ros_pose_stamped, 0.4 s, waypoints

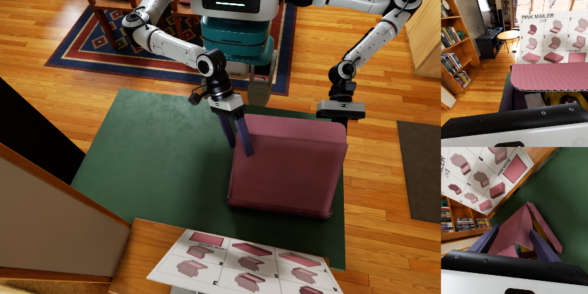R 618 126 229, 47 40 -78, -51 -60 -62, 86. L 577 418 199, 89 11 -45, 16 -98 7, 2. Base. Camera 986 180 903, -46 -15 -87, -22 97 -5
right_pose: {position: {x: 0.6176, y: 0.1260, z: 0.2291}, orientation: {x: -0.880, y: 0.344, z: -0.155, w: 0.289}}
right_gripper: {position: 0.0857}
left_pose: {position: {x: 0.5769, y: 0.4183, z: 0.1993}, orientation: {x: -0.846, y: -0.088, z: -0.526, w: 0.012}}
left_gripper: {position: 0.0025}
base: {forward: 0.0000, left: 0.0000, turn_left: 0.000}

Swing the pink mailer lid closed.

right_pose: {position: {x: 0.6061, y: 0.1258, z: 0.2173}, orientation: {x: -0.878, y: 0.340, z: -0.165, w: 0.294}}
right_gripper: {position: 0.0854}
left_pose: {position: {x: 0.5655, y: 0.4169, z: 0.1861}, orientation: {x: -0.824, y: -0.086, z: -0.559, w: 0.008}}
left_gripper: {position: 0.0020}
base: {forward: 0.0002, left: 0.0000, turn_left: 0.000}
